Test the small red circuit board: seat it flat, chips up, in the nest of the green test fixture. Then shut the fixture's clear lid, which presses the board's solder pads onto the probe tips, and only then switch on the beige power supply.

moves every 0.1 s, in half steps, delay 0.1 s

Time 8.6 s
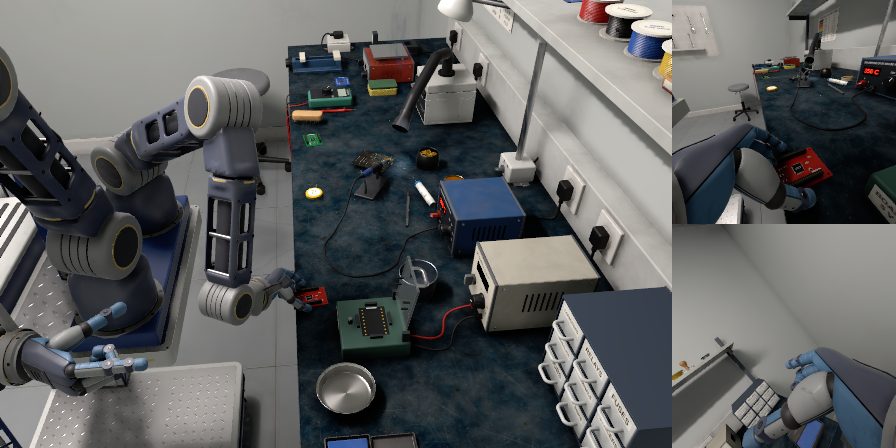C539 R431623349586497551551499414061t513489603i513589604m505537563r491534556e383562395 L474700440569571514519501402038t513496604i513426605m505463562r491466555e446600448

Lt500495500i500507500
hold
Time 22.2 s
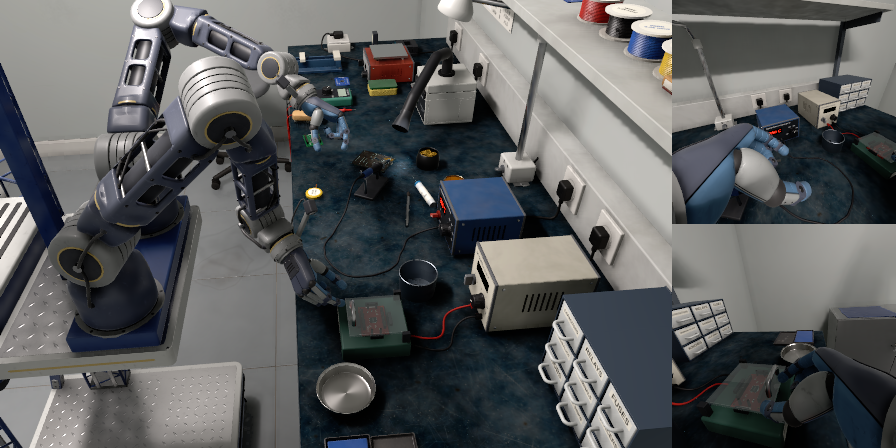C539 R492681423581558493492500400017t512519605i513560605m505537562r492534556e452584420 L489650503505570429400500493027t512488605i513434605m505464562r491467555e387602568

R554448512500494504500t501505499i501495499m500500499r500500499e464468486
R580466518500490506500t500499501i500502501m500500501r500500501e490490490
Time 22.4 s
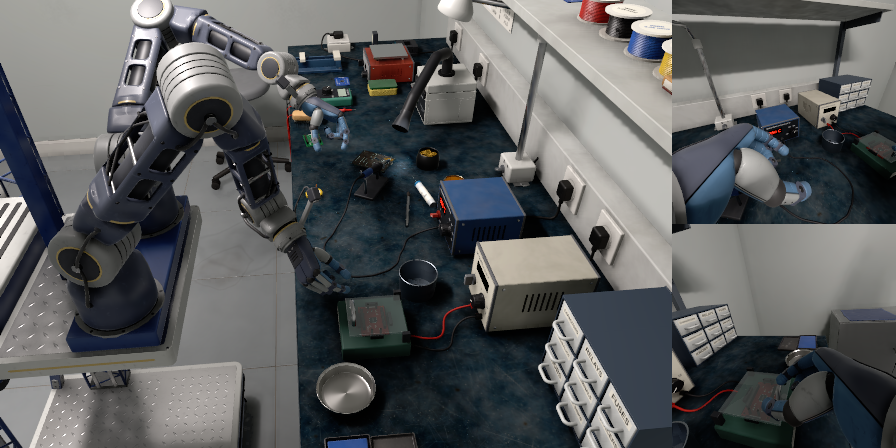C539 R496674424581558494493500400008t513524603i514553604m505537561r492534555e446579419 L489650503505570429400500493027t512488605i513434605m505464562r491467555e387602568

R594482522500490506500r500500501e512510492
R598494524500490504500i499504501m500500501e526524494
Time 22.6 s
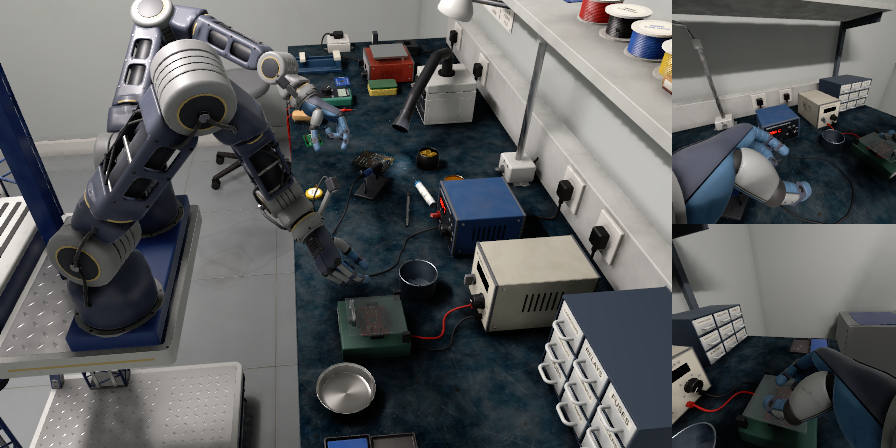C539 R509671427579561498498499400013t513522605i513557605m505537562r492534556e446578418 L489650503505570429400500493027t512488605i513434605m505464562r491467555e388602568

R596504524500490504500e536534496
R594512522500490504500
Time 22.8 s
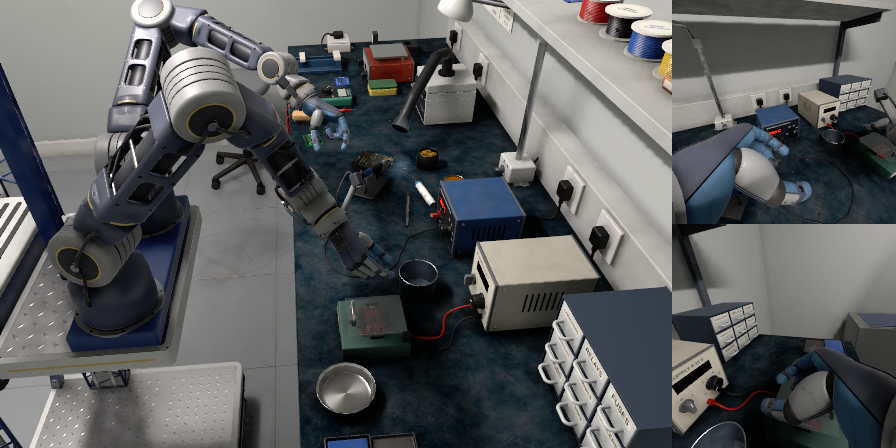C539 R517672430579562500501499400014t513521605i513558606m505537562r492534555e447580417 L489650503505570429400500493027t512488605i513434605m505464562r491467555e387602568

R594520522500492504500
R590526522500492502500
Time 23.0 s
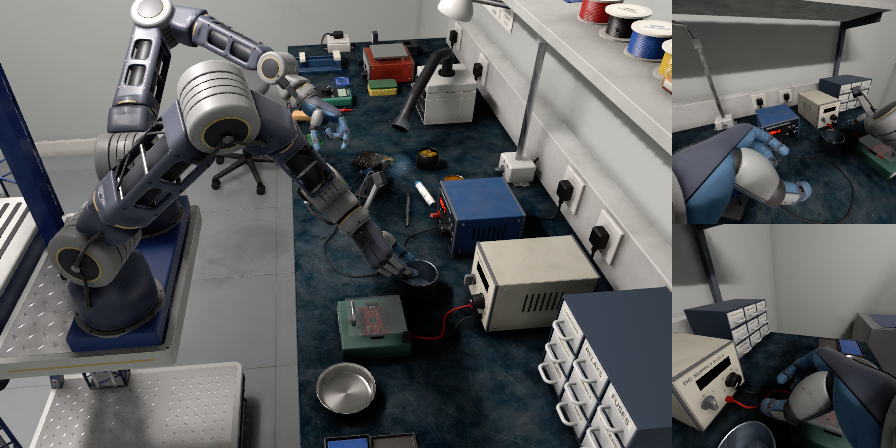C539 R528673432577563503504499400015t513520605i513558606m505537562r492534555e452584417 L489650503505570429400500493027t512488605i513434605m505464562r491467555e387602568

R580530518500494502500
R564532514
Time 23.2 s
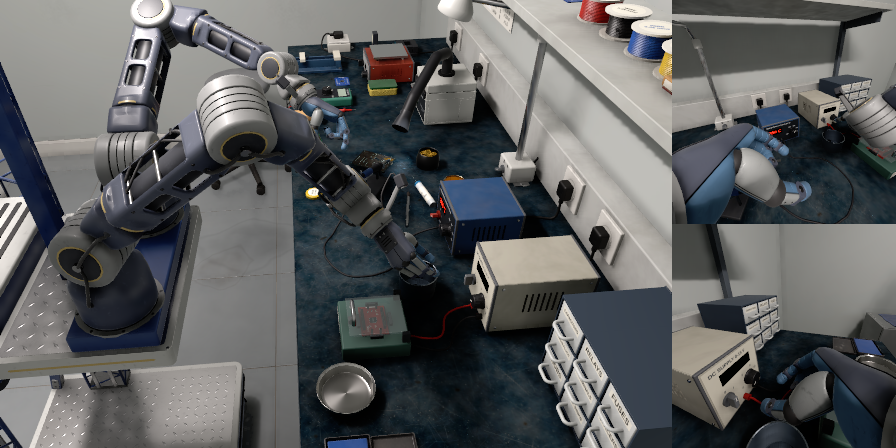C539 R538677435577564505507499400015t513520605i513558606m505537562r492534555e457590418 L489650503505570429400500493027t512488605i513434605m505464562r491467555e387602568

R552532508500498500500
R544532504
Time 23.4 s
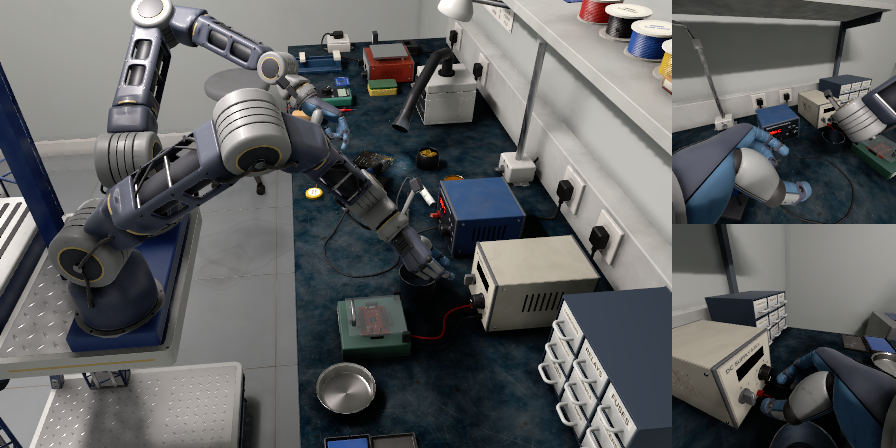C539 R545681436576565505508499400015t513520605i513558606m505537562r492534555e462596420 L489650503505570429400500493027t512488605i513434605m505464562r491467555e387602568

R532528502e524538498
R522520500
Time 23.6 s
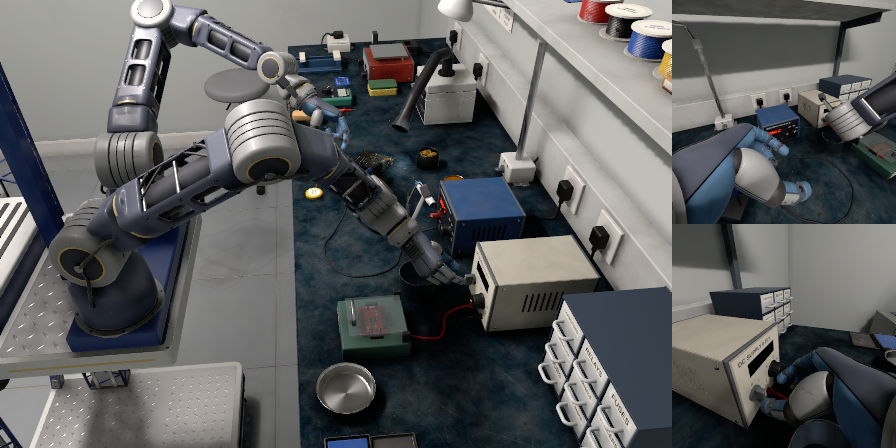C539 R550684437576565506508499400015t513520605i513558606m505537562r492534555e465601421 L489650503505570429400500493027t512488605i513434605m505464562r491467555e387602568

R516512500
R512510502
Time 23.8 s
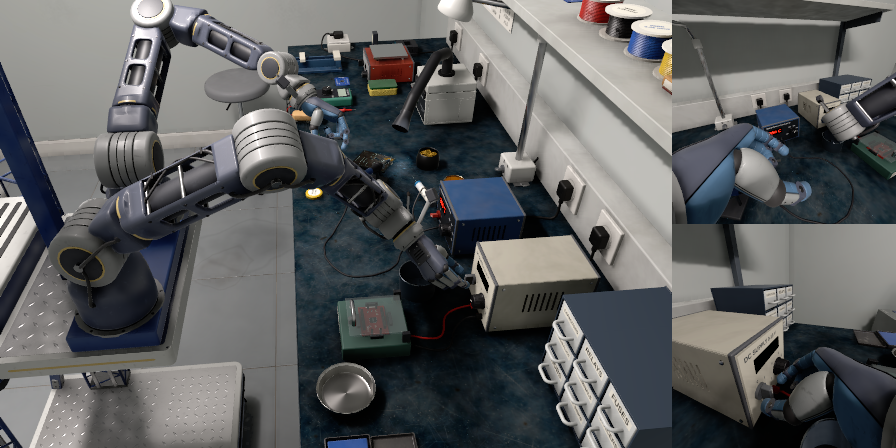C539 R552687437576565506508499400015t513520605i513558606m505537562r492534555e467604420 L489650503505570429400500493027t512488605i513434605m505464562r491467555e387602568

R508506500
hold
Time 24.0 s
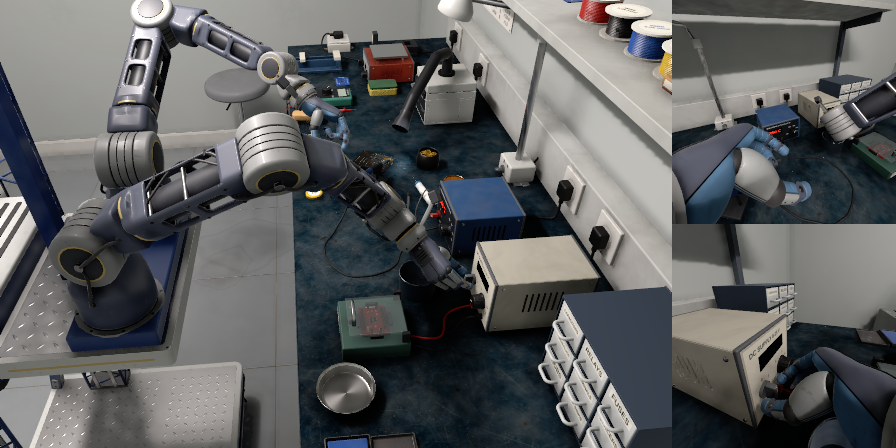C539 R554688437576565506508499400015t513520605i513558606m505537562r492534555e468606421 L489650503505570429400500493027t512488605i513434605m505464562r491467555e387602568

R498498500
hold
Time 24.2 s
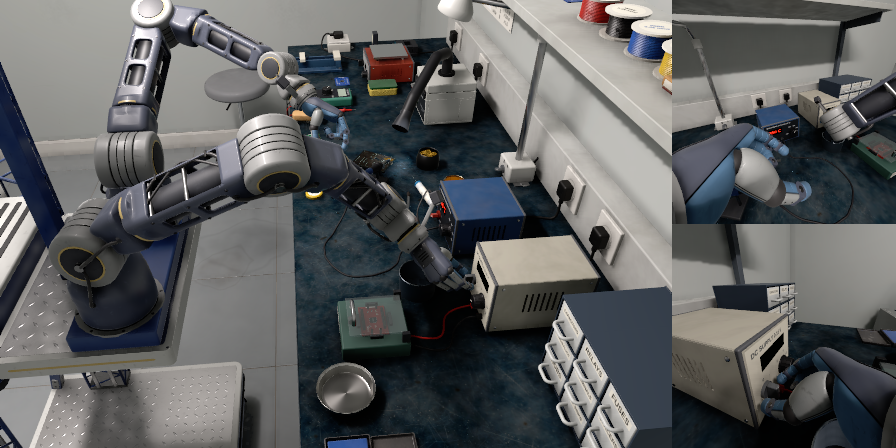C539 R554688437576565506508499400015t513520605i513558606m505537562r492534555e468606421 L489650503505570429400500493027t512488605i513434605m505464562r491467555e387602568

hold
hold
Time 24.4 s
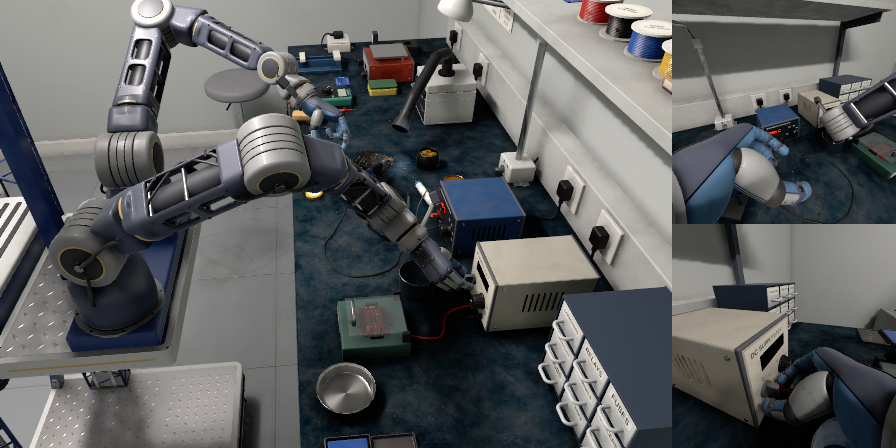C539 R554688437576565506508499400015t513520605i513558606m505537562r492534555e468606421 L489650503505570429400500493027t512488605i513434605m505464562r491467555e387602568

hold
R496496498
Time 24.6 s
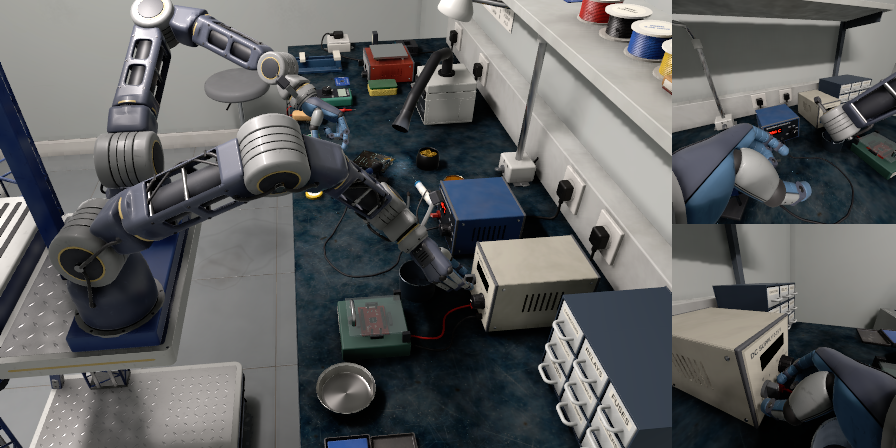C539 R554688437576565506508499400015t513520605i513558606m505537562r492534555e468606421 L489650503505570429400500493027t512488605i513434605m505464562r491467555e387602568

hold
hold
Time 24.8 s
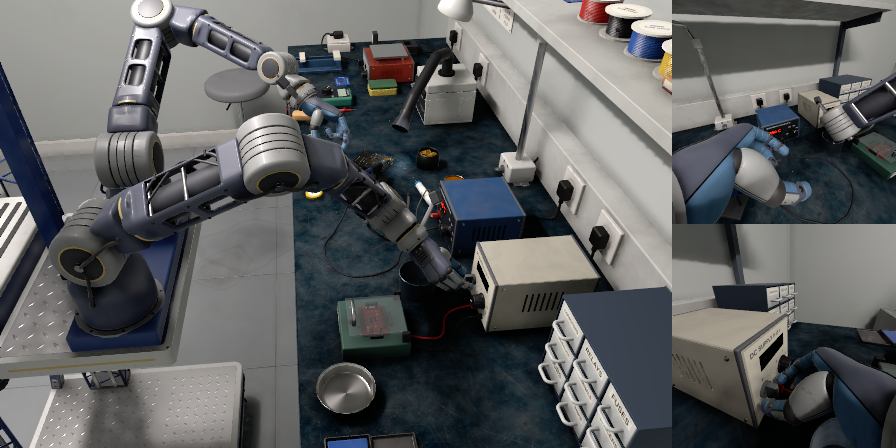C539 R554688437576565506508499400015t513520605i513558606m505537562r492534555e468606421 L489650503505570429400500493027t512488605i513434605m505464562r491467555e387602568

hold
Rt500507500i500494500
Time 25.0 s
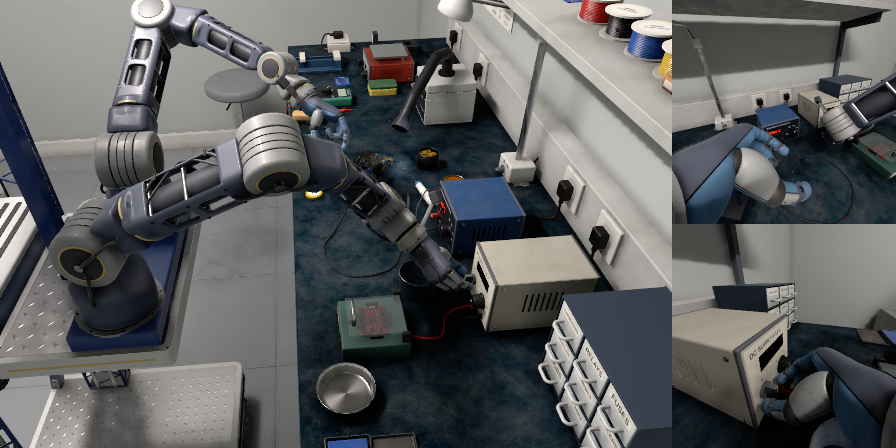C539 R554688437576565506508499400015t513520605i513558606m505537562r492534555e468606421 L489650503505570429400500493027t512488605i513434605m505464562r491467555e387602568

hold
Rt500507500i500493500
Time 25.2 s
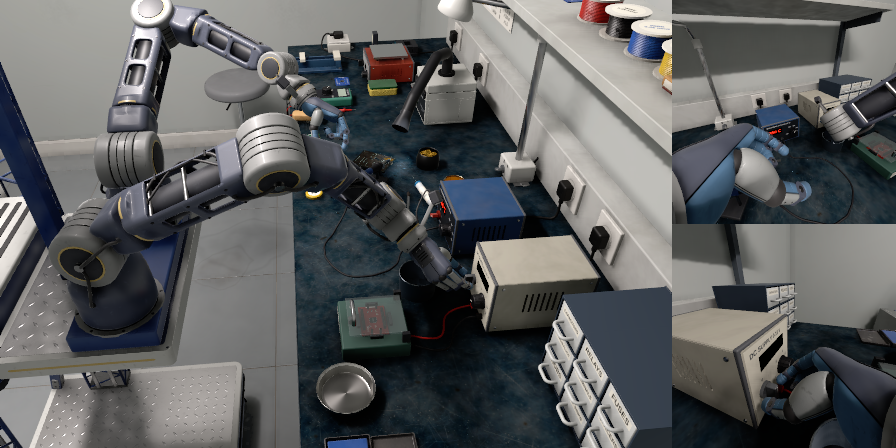C539 R554688437576565506508499400010t513524605i513556606m505537562r492534555e468606421 L489650503505570429400500493027t512488605i513434605m505464562r491467555e387602568

Rt500506500i501493500
Rt500506500i501493500
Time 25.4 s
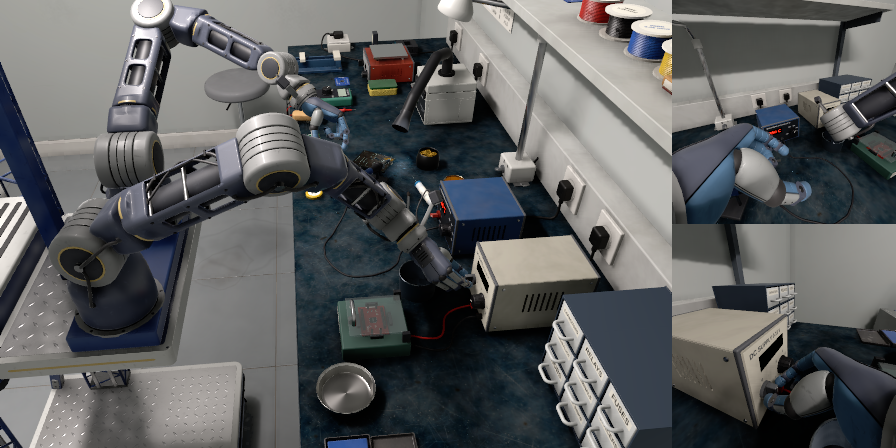C539 R554688437576565506508499400003t513528605i513551606m505537562r492534555e468606421 L489650503505570429400500493027t512488605i513434605m505464562r491467555e387602568

Rt500506499i501493499
Rt500503499i501494499
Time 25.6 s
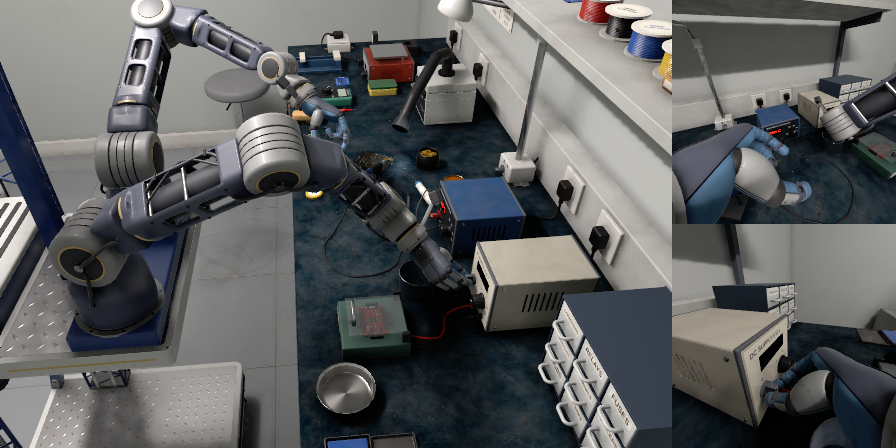C539 R554688437576565506508499400000t513530605i514548606m505537562r492534555e468606421 L489650503505570429400500493027t512488605i513434605m505464562r491467555e387602568

Rt501514495i502488495m500500499r500500499
Rt502524489i504477488m500500497r500500497
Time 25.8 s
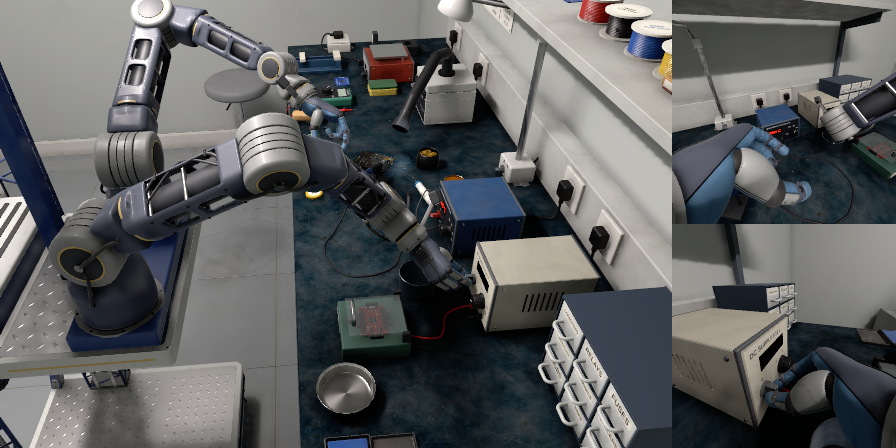C539 R554688437576565506508499400000t513530605i514547606m505537562r492534555e468606421 L489650503505570429400500493027t512488605i513434605m505464562r491467555e387602568

Rt504532483i506471482
R498496498506500500500i506472483m500500497r500500498
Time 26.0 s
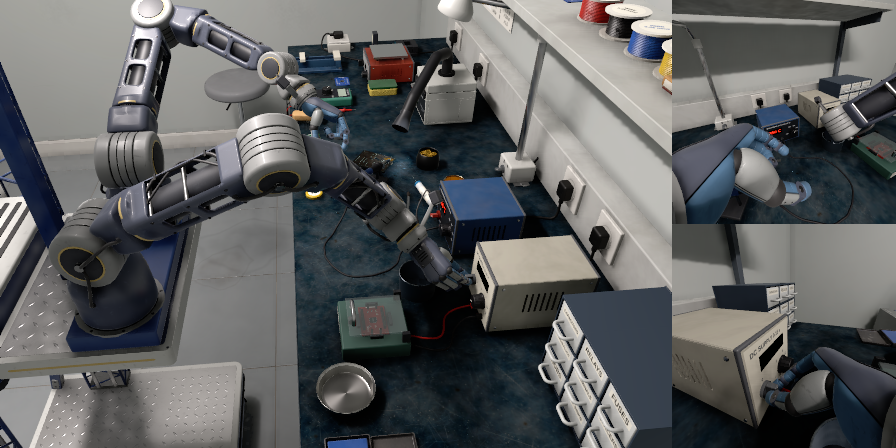C539 R554688437576565506508499400000t513531605i514545605m505537560r492534553e468606421 L489650503505570429400500493027t512488605i513434605m505464562r491467555e387602568

R498496498516500500500m500500497r500500498
R498498496524500502500t504530484r500500498
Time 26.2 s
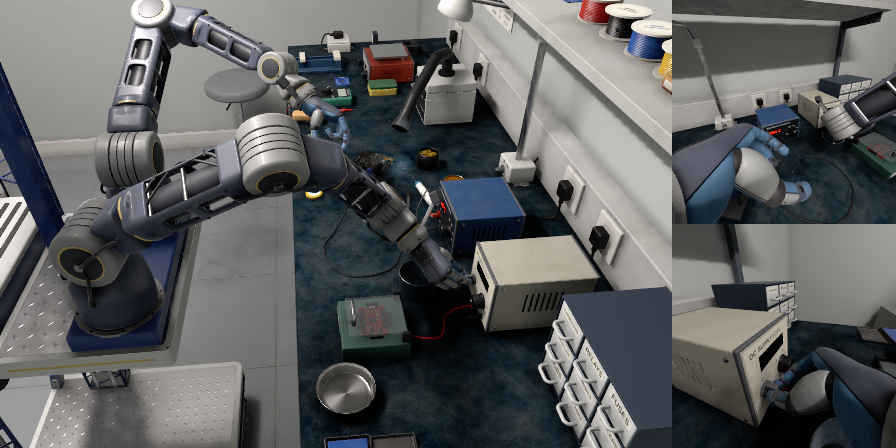C539 R554688437576565508508503400000t512531605i514545605m505537559r492534552e468606420 L489650503505570429400500493027t512488605i513434605m505464562r491467555e387602568

R498498494532500502500m500500497r500500498
R498498494536500502500
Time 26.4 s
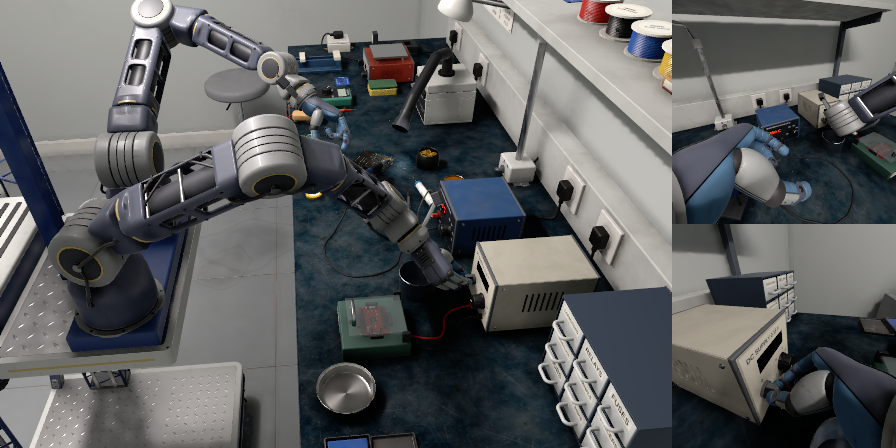C539 R554688437575563517508517402000t512531605i514545605m505537557r492534551e467604415 L489650503505570429400500493027t512488605i513434605m505464562r491467555e387602568

R498500494536500504500i506473484m500500498r500500498
R498500496536498504500t506531484m500500498
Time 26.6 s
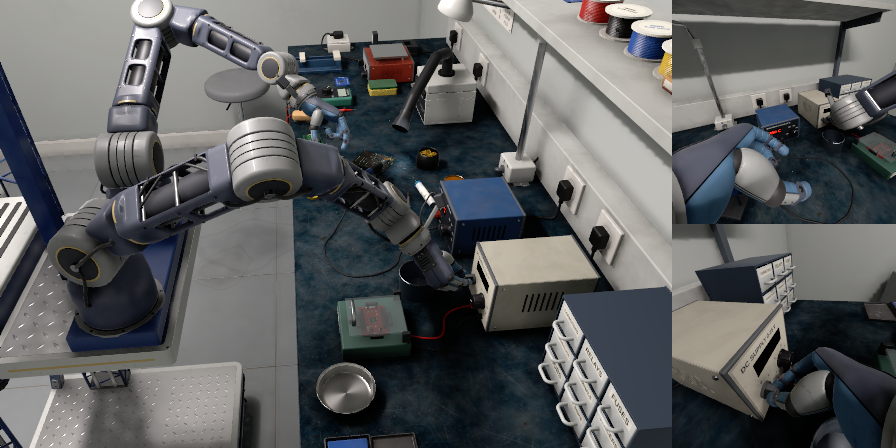C539 R554688437575562523507527404000t511531605i514545605m505537556r492534550e466603413 L489650503505570429400500493027t512488605i513434605m505464562r491467555e387602568

R496500496538498502500
R496500496538500502500t507531484m500501498r500501498
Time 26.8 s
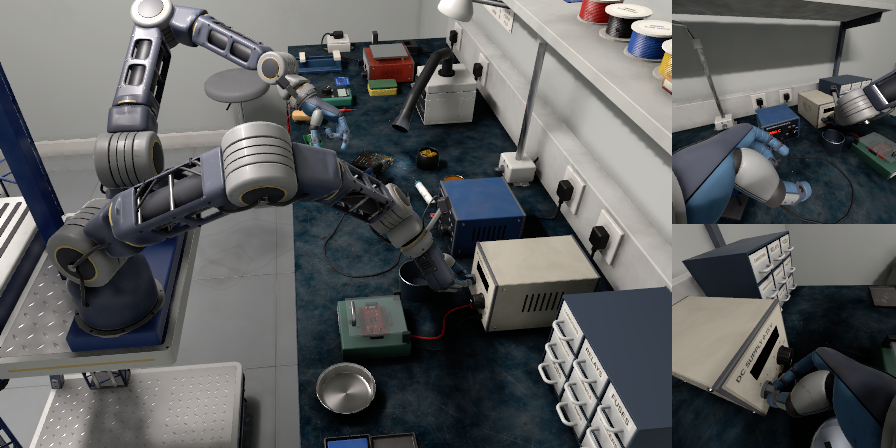C539 R554688437574559532507540409000t510531605i514544605m505537555r492534549e465603408 L489650503505570429400500493027t512488605i513434605m505464562r491467555e387602568

R498500496536500504500e490508450
R496500496536498504500
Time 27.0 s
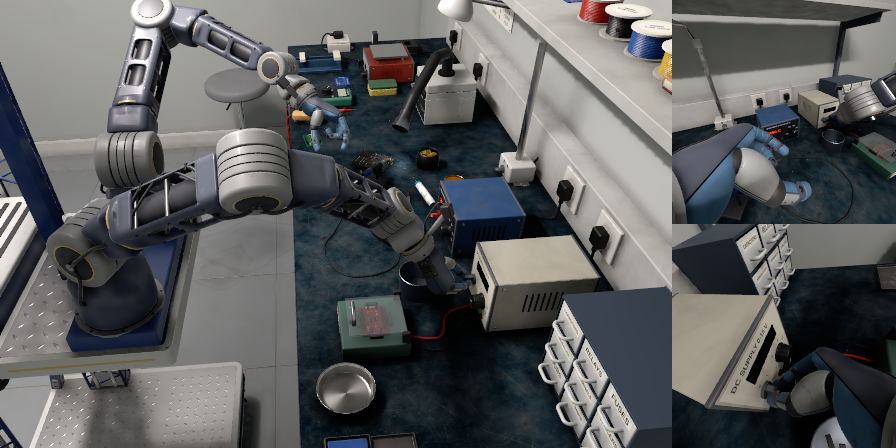C539 R554688436574555540506553415000t510531605i514544605m505538554r492534548e464602403 L489650503505570429400500493027t512488605i513434605m505464562r491467555e387602568

R496500498536498502500
R498502498536500502500t508532483r500501500
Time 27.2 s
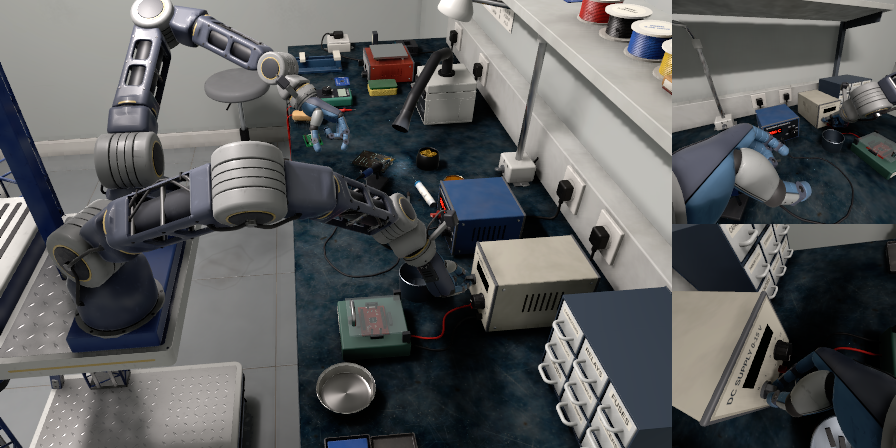C539 R554688436573550547506564423000t511531605i514544605m505538553r492535547e463603398 L489650503505570429400500493027t512488605i513434605m505464562r491467555e387602568

R498502498538500502500
R498502498538498502500
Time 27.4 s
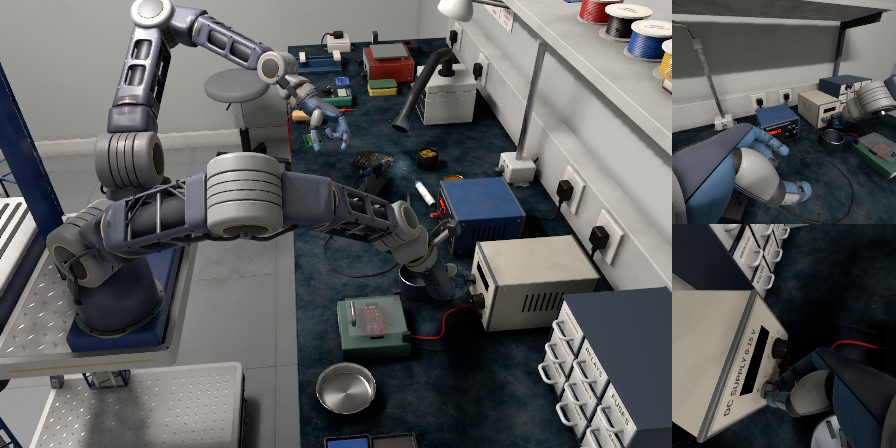C539 R554688436572544553505574433000t511531605i514545605m505538553r492535547e462605393 L489650503505570429400500493027t512488605i513434605m505464562r491467555e387602568

R498500498536498502500
R498500498532500502500
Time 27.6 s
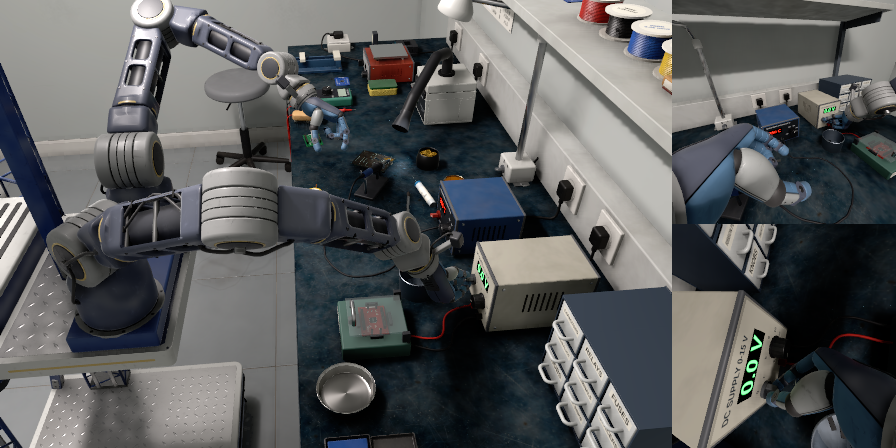C539 R554689436572534561504585447000t512531605i514545605m505538553r492536547e460608386 L489650503505570429400500493027t512488605i513434605m505464562r491467555e387602568

R498500498526500502500
R498500498518500502500
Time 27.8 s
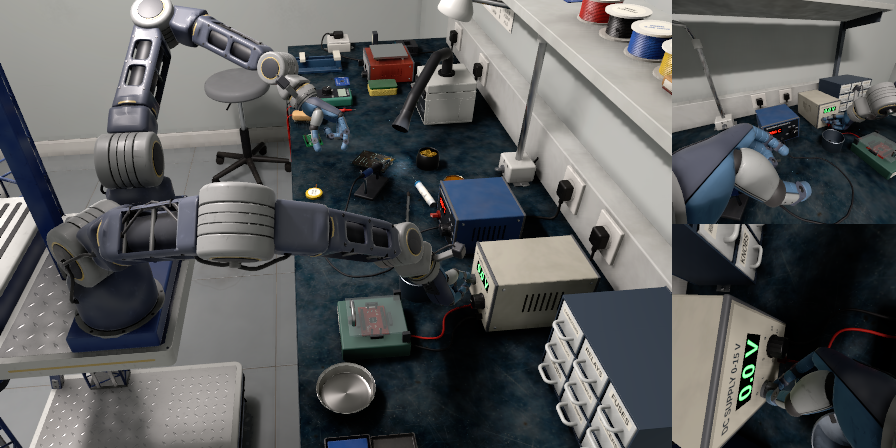C539 R554689436571528564503590456000t513532604i514545605m505538553r492536547e459610382 L489650503505570429400500493027t512488605i513434605m505464562r491467555e387602568

R498498500
hold
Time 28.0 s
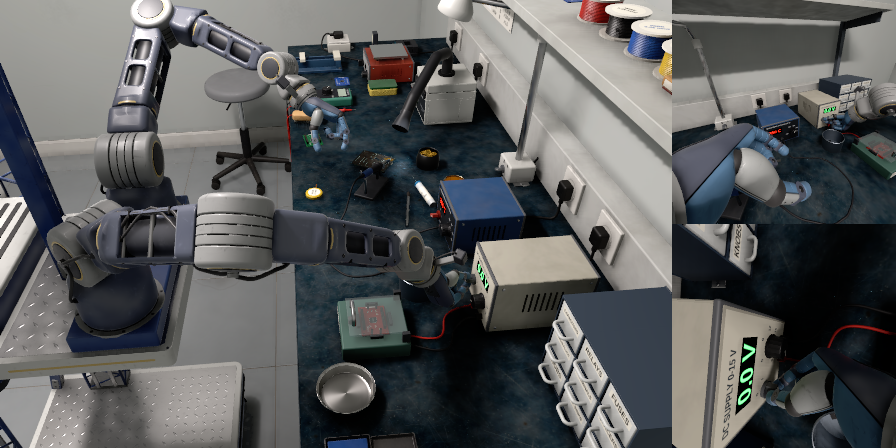C539 R554689436571527565503591459000t513532604i514545605m505538553r492536547e459611381 L489650503505570429400500493027t512488605i513434605m505464562r491467555e387602568

hold
R496498500t503516494i503485494
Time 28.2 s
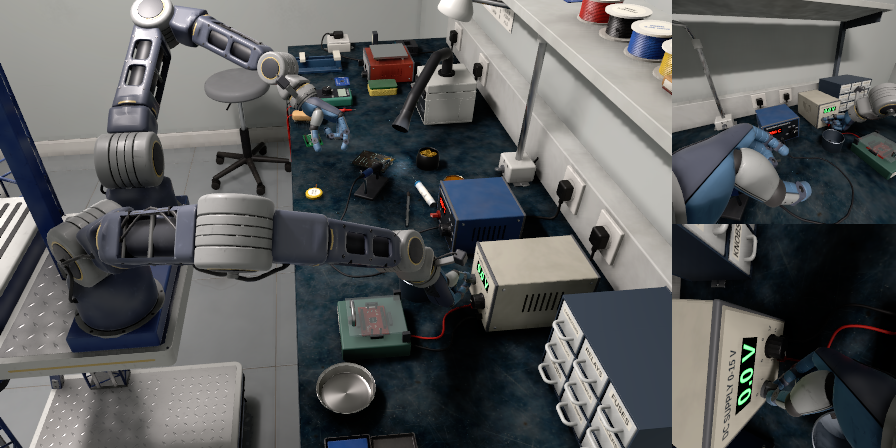C539 R554689436571527565503591459000t513532604i514545605m505538553r492536547e459611381 L489650503505570429400500493027t512488605i513434605m505464562r491467555e387602568

Rt500501500i500499500
R496498500t500498500i500502500
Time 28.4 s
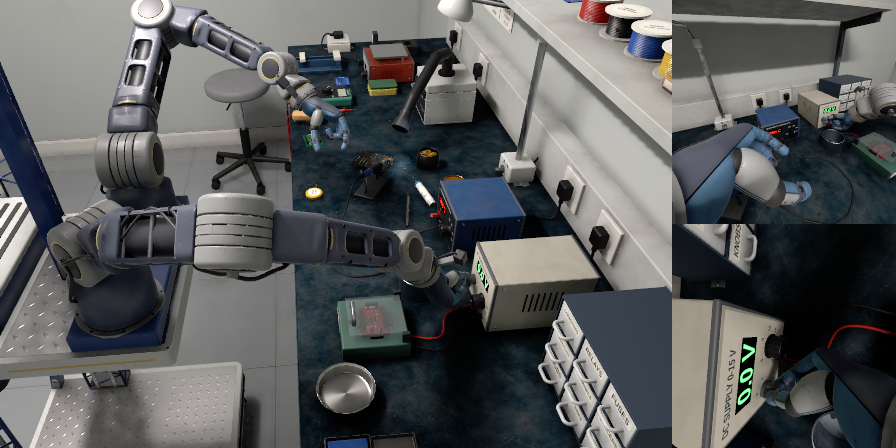C539 R554689436571527565503591459000t513531605i514546606m505538553r492536547e459611381 L489650503505570429400500493027t512488605i513434605m505464562r491467555e387602568

Rt500496500i499504500
Rt500491499i499510499m500500502r500499502
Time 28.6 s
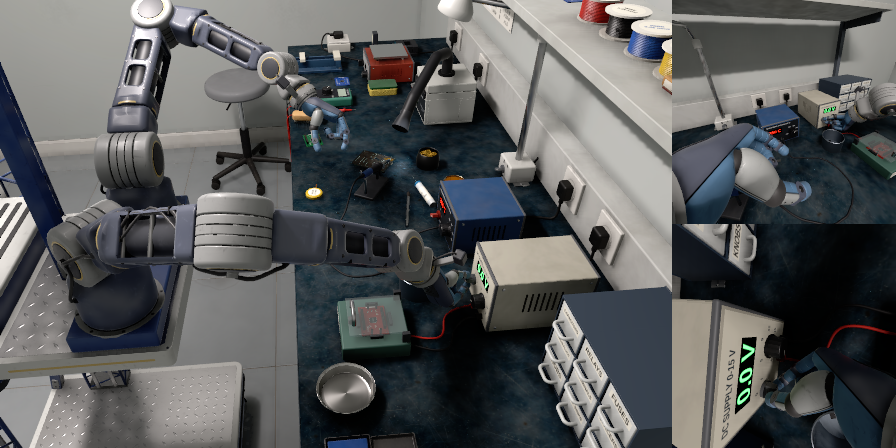C539 R553689436571527565503591459001t512529605i514548606m505538553r492536547e459611381 L489650503505570429400500493027t512488605i513434605m505464562r491467555e387602568

R496498498t500480499i499522498m500499505r500499504
R484492498t500484500i499518500m500499503r500498505e492492494
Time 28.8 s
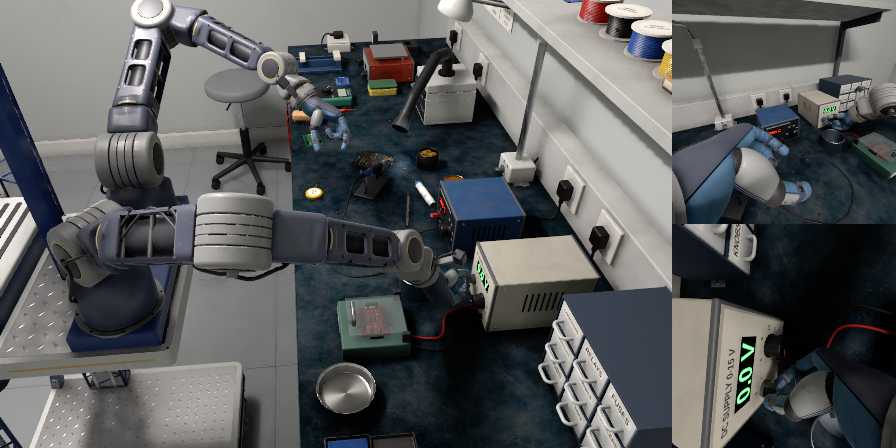C539 R553689436571527565503591459009t512524604i513554605m505538554r492535548e459611381 L489650503505570429400500493027t512488605i513434605m505464562r491467555e387602568

R472484496496500500500i500510500m500499506r500499505e484478494
R468468494486500498500t500497500r500500504e480458506
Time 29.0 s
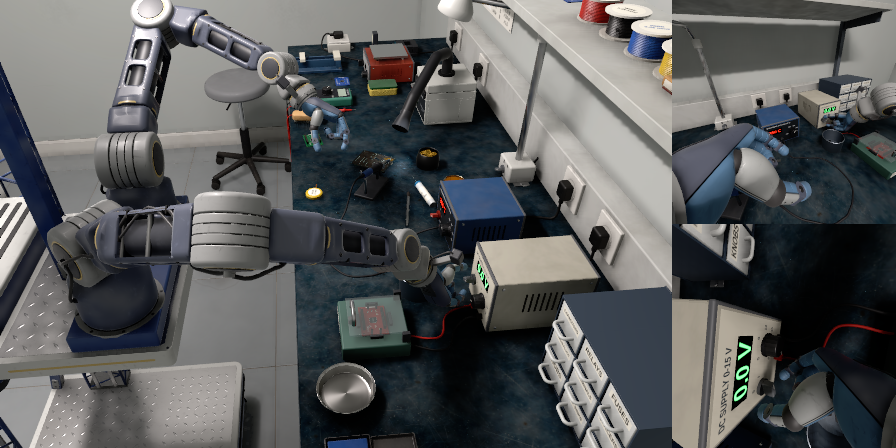C539 R550687436571527565503591458028t512512605i512568605m505537558r492534553e457608380 L489650503505570429400500493027t512488605i513434605m505464562r491467555e387602568

R466456494478500498500m500500504
R468448492472500498500
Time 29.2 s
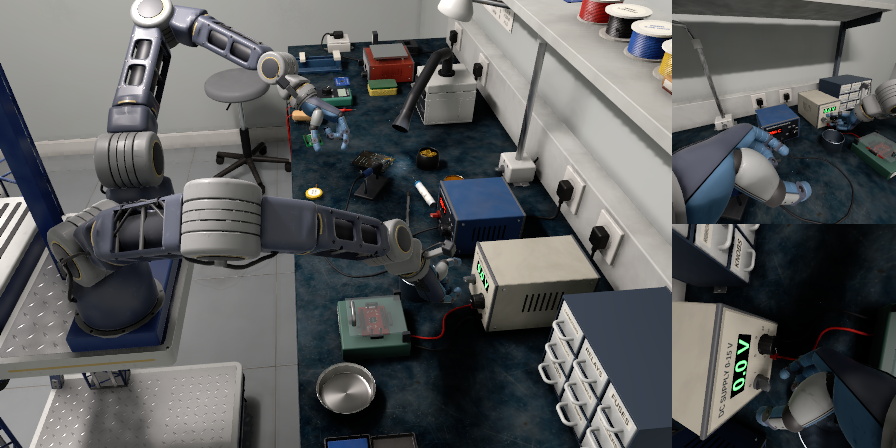C539 R548684435572531563504588453029t512511604i513568605m505536561r492534554e456605381 L489650503505570429400500493027t512488605i513434605m505464562r491467555e387602568

R470444492468500498500m500500501r500500501
R472442492466500498500
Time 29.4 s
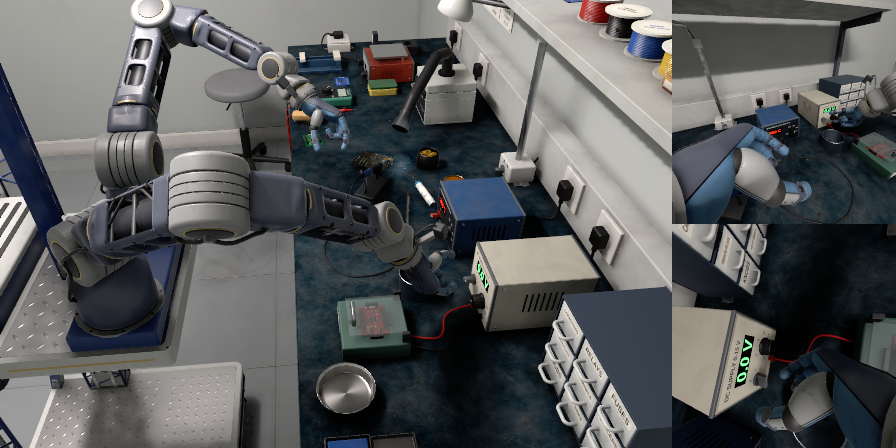C539 R544677434572539558505580441029t512511604i513568605m505537562r492534555e451594386 L489650503505570429400500493027t512488605i513434605m505464562r491467555e387602568

R472444492468500498500
R472444492468500496500
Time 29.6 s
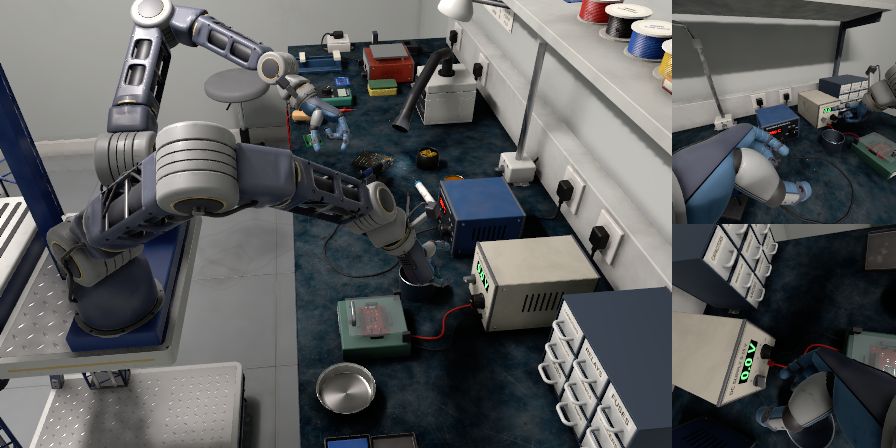C539 R542672433572544554505574433029t512511604i513568605m505536562r492534555e449591388 L489650503505570429400500493027t512488605i513434605m505464562r491467555e387602568

R474444494468500496500
R478454494474500498500
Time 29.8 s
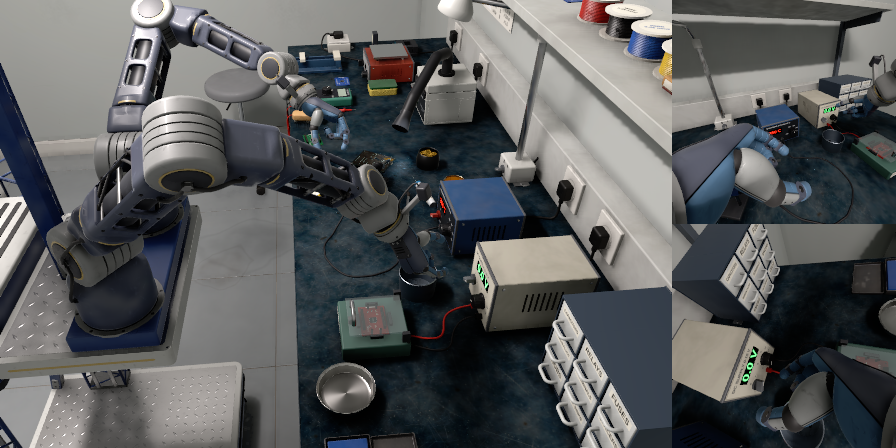C539 R539667432573549548506565424029t512511604i513568605m505536562r492534556e445585392 L489650503505570429400500493027t512488605i513434605m505464562r491467555e387602568

R484468494482500500500e484482514
R492482498490500500500
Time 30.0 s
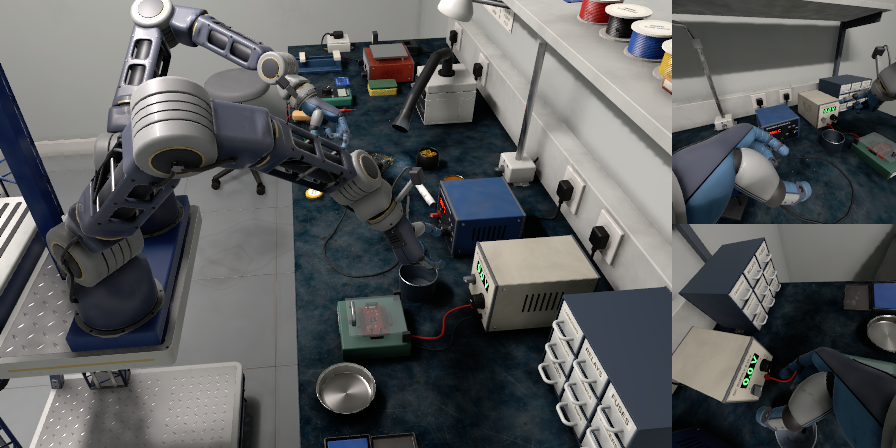C539 R537662431573552544507558419029t512511604i513568605m505536562r492534556e442581396 L489650503505570429400500493027t512488605i513434605m505464562r491467555e387602568

hold
R498498500
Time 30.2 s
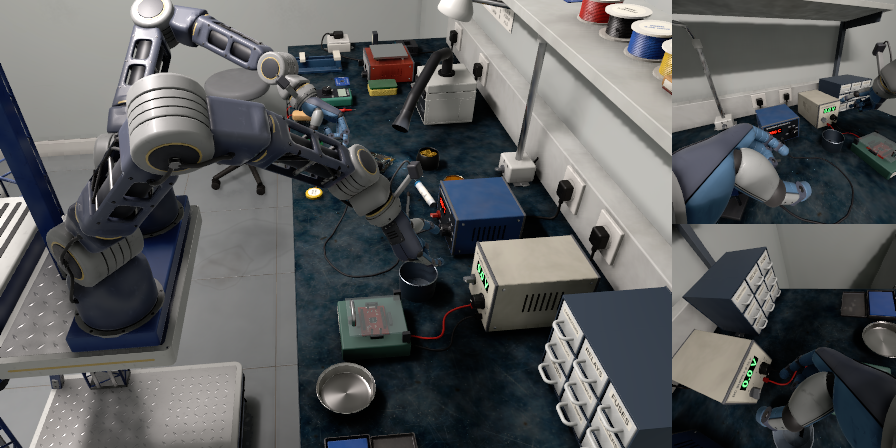C539 R536661431573554542507556417029t512511604i513568605m505536562r492534556e441580396 L489650503505570429400500493027t512488605i513434605m505464562r491467555e387602568

hold
hold
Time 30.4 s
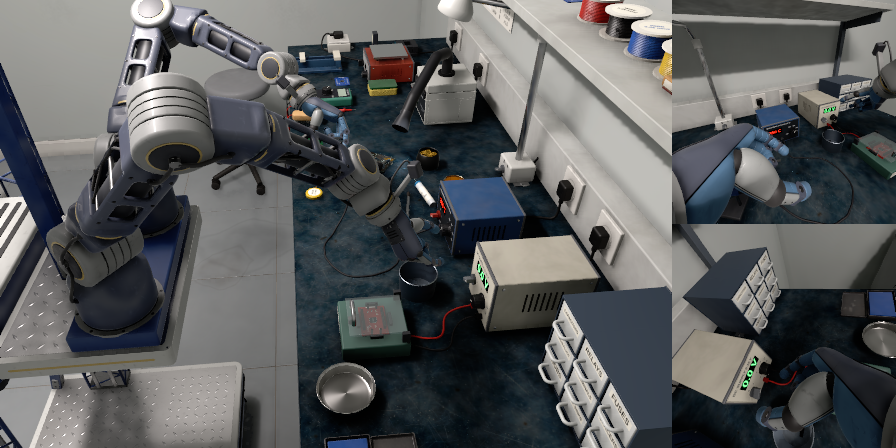C539 R536661431573554542507556417029t512511604i513568605m505536562r492534556e441580397 L489650503505570429400500493027t512488605i513434605m505464562r491467555e387602568

hold
hold
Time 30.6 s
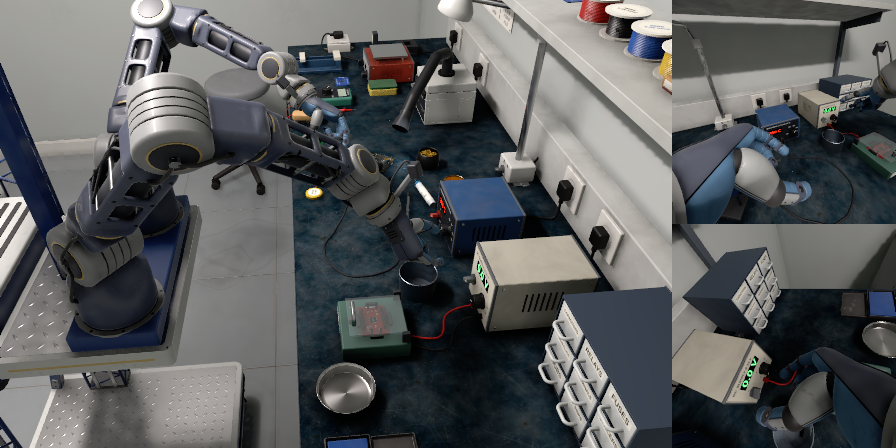C539 R536661431573554542507556417029t512511604i513568605m505536562r492534556e441580397 L489650503505570429400500493027t512488605i513434605m505464562r491467555e387602568

hold
hold
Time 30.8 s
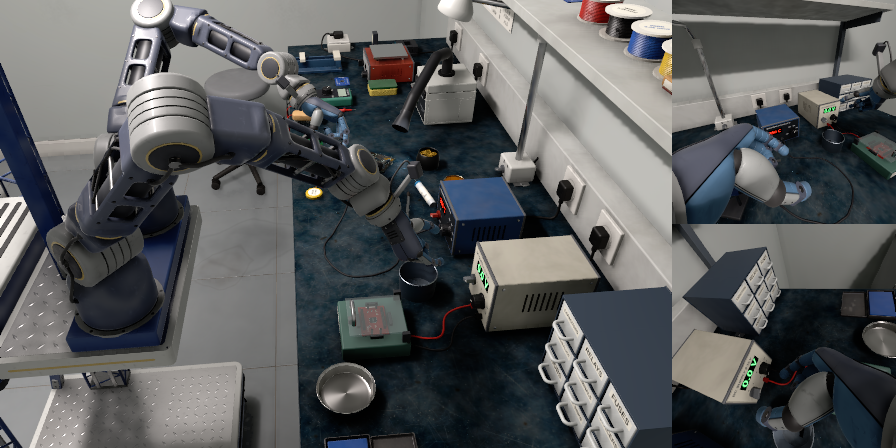C539 R536661431573554542507556417029t512511604i513568605m505536562r492534556e441580397 L489650503505570429400500493027t512488605i513434605m505464562r491467555e387602568

hold
hold
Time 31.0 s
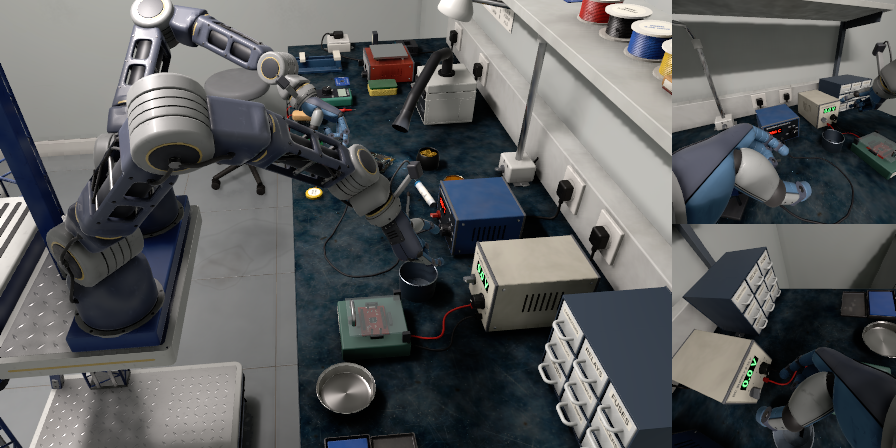C539 R536661431573554542507556417029t512511604i513568605m505536562r492534556e441580397 L489650503505570429400500493027t512488605i513434605m505464562r491467555e387602568

hold
hold
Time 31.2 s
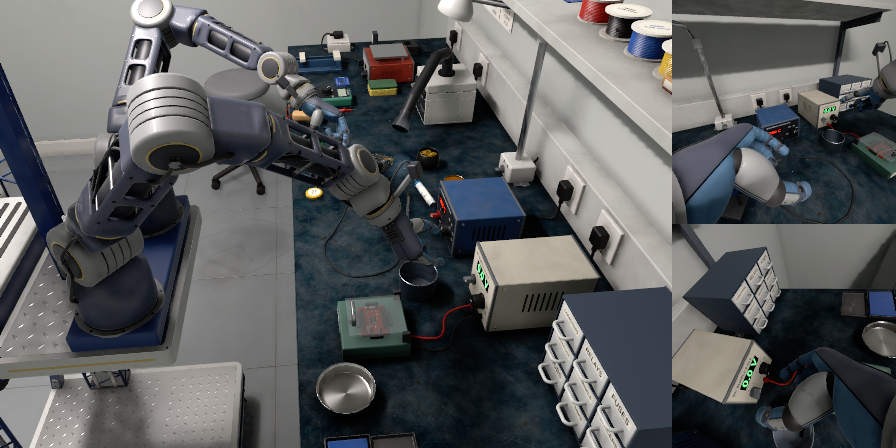C539 R536661431573554542507556417029t512511604i513568605m505536562r492534556e441580397 L489650503505570429400500493027t512488605i513434605m505464562r491467555e387602568

hold
hold
